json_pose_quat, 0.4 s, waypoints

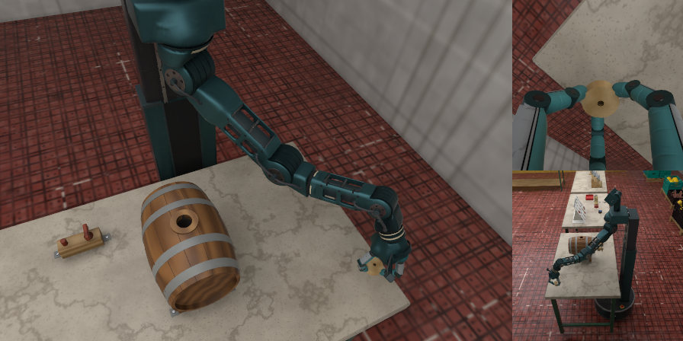R 597 345 102, 0 0 -100, -94 -34 0, 38, tips 0 -24 151, 26 15 152, -24 14 151. Base. Camera 834 -190 1015, -57 31 -76, 41 91 6
{"arm": {"position": [0.597, 0.345, 0.102], "rotation": [0.001, 0.818, -0.575, 0.002], "gripper": 0.038, "thumb": [0.000, -0.024, 0.151], "index": [0.026, 0.015, 0.152], "middle": [-0.024, 0.014, 0.151]}, "base": [0.000, 0.000, 0.000]}

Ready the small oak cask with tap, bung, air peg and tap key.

{"arm": {"position": [0.597, 0.345, 0.163], "gripper": 0.023, "thumb": [0.000, 0.007, 0.133], "index": [-0.015, -0.009, 0.121], "middle": [0.015, -0.006, 0.124]}}
